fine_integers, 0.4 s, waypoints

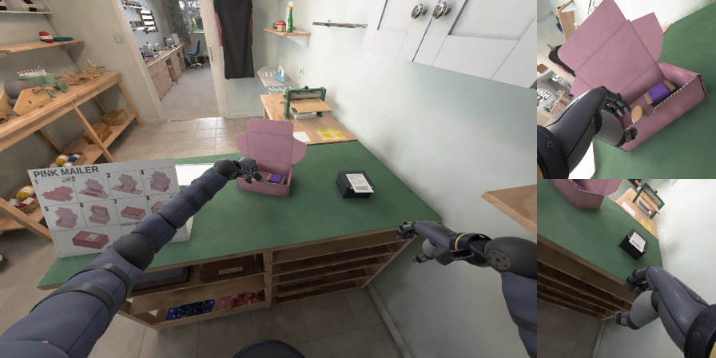R 369 -429 107, 7 0 -100, 100 0 7, 50, tips 15 14 124, 21 80 125, 4 79 125, -13 80 121, -28 82 109. L 721 35 94, 28 -11 -95, -88 37 -30, 31, tips 15 -24 124, 21 -70 125, 4 -71 125, -13 -71 121, -27 -73 109. Base. Head -3 42. Camera 133 -5 605, 74 -4 -67, -5 -100 0
36863,-42938,10690,21885,21818,813,4984,1499,1450,12425,2121,7959,12520,435,7908,12503,-1269,7979,12140,-2788,8150,10920,72077,3536,9440,-16361,24496,-3786,3150,1496,-2436,12426,2110,-7036,12542,377,-7136,12517,-1256,-7056,12140,-2739,-7253,10895,0,0,0,-529,7314

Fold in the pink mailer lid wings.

36895,-42875,10716,21883,21817,806,5001,1509,1419,12397,2118,7978,12521,433,7914,12499,-1272,7961,12138,-2798,8152,10918,72214,3645,5565,-16353,24479,-3817,2053,1482,-2944,12418,2111,-6516,12536,377,-6639,12519,-1257,-6404,12142,-2739,-6608,10895,-13,0,-3,-532,7313
